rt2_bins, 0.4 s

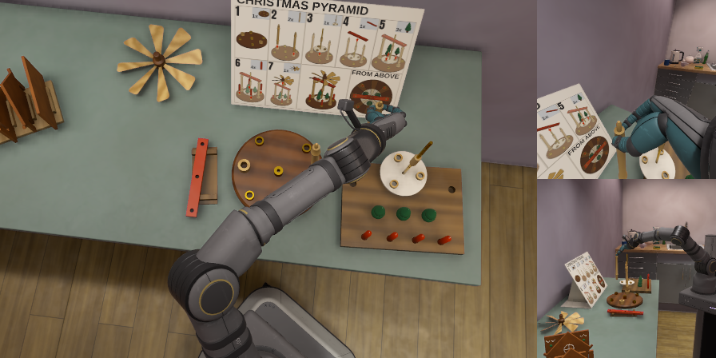R 224 -567 266, 51 -49 -71, -70 -72 0, 6, tips 13 25 104, 13 48 105, 6 38 53. Base. Camera 124 -114 1192, 18 -20 -96, -76 -65 -1

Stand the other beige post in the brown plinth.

0 185 173 121 128 128 111 255 128 128 128 128 128 128 128 128 128 128 128 128
